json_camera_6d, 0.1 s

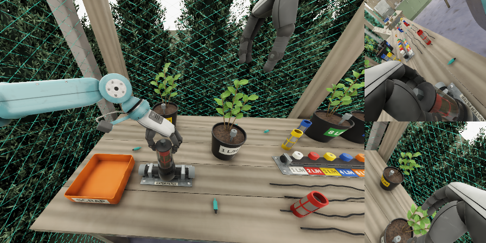R 156 -130 256, 0 79 61, -21 -60 77, 58, tips 15 11 125, 21 83 126, 4 84 125. L -60 89 401, -1 79 61, -100 -5 4, 47, tips 14 -16 124, 21 -79 125, 4 -77 126. Base. Camera 481, 0 -79 -61
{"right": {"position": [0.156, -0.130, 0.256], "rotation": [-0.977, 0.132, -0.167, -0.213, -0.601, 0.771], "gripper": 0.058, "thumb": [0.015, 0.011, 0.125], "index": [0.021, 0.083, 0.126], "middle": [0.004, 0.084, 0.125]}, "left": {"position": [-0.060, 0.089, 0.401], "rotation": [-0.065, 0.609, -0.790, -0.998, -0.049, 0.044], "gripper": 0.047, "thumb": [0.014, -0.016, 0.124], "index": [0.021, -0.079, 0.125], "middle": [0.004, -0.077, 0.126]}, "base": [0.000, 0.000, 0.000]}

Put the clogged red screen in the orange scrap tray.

{"right": {"position": [0.156, -0.129, 0.256], "rotation": [-0.977, 0.132, -0.166, -0.212, -0.601, 0.771], "gripper": 0.058, "thumb": [0.015, 0.010, 0.125], "index": [0.021, 0.083, 0.126], "middle": [0.004, 0.083, 0.125]}, "left": {"position": [-0.060, 0.086, 0.399], "rotation": [0.314, 0.586, -0.747, -0.949, 0.190, -0.250], "gripper": 0.032, "thumb": [0.017, -0.040, 0.119], "index": [0.020, -0.062, 0.122], "middle": [0.004, -0.067, 0.123]}, "base": [0.000, 0.000, 0.000]}
